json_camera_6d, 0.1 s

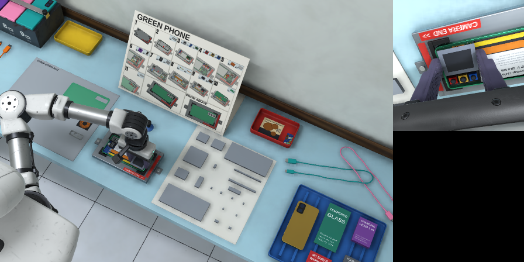R -188 97 1778, -4 51 86, -89 -41 20, 48. Base. Camera 1627, 4 -50 -86
{"arm": {"position": [-0.188, 0.097, 1.778], "rotation": [-0.456, 0.757, -0.468, -0.889, -0.410, 0.203], "gripper": 0.048}, "base": [0.000, 0.000, 0.000]}

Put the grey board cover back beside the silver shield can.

{"arm": {"position": [-0.188, 0.099, 1.779], "rotation": [-0.456, 0.757, -0.468, -0.889, -0.410, 0.203], "gripper": 0.038}, "base": [0.000, 0.000, 0.000]}
